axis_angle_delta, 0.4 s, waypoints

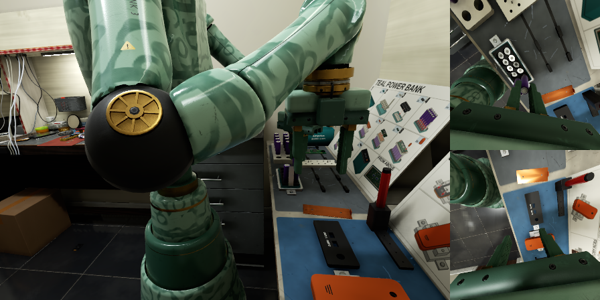R 315 -289 176, 0 0 -100, 99 -13 0, 57. L 353 -35 93, 0 0 -100, 61 -79 0, 17. Base. Camera 173 -648 338, -3 94 -33, 100 1 -6

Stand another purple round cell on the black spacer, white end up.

right rotation: 0.40 -0.91 -0.09 0.1
left position: -0.1 0.0 -0.2; rotation: 0.67 0.27 -0.69 0.6; gripper: 0.7
base: 0.0 0.0 0.0
